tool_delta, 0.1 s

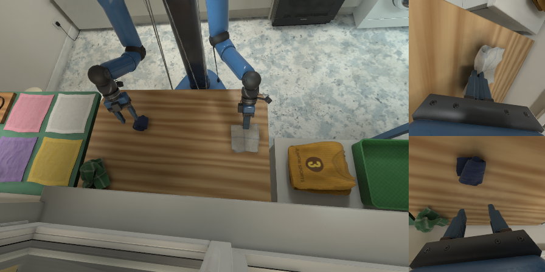R -442 739 350, 11 91 -41, 96 0 27, 51. L 101 847 329, -7 80 -60, -5 -60 -80, 3. Base. Camera 1028, -11 94 32, 99 12 0

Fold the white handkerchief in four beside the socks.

R500500500 L500486500499502501501 B500500500
